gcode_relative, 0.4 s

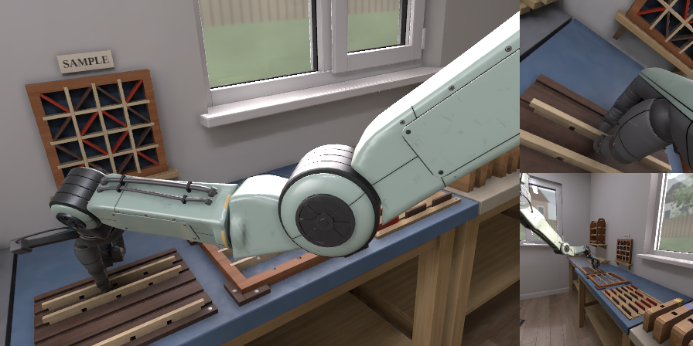R 843 -47 25, 5 -3 -100, 69 -72 6, 0, tips 19 44 149, 22 68 151, 8 52 90, -14 48 79. Base. Camera 319 378 449, 36 -86 -37, -93 -36 -9

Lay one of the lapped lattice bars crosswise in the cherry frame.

G91 G1 X-0.1 Y0.3 Z15.6
M100 (thumb) 2.0 9.4 -3.8
M100 (index) 2.3 -8.6 -3.7
M100 (middle) 0.0 -1.1 -4.0
M100 (ring) 0.0 0.1 -4.0
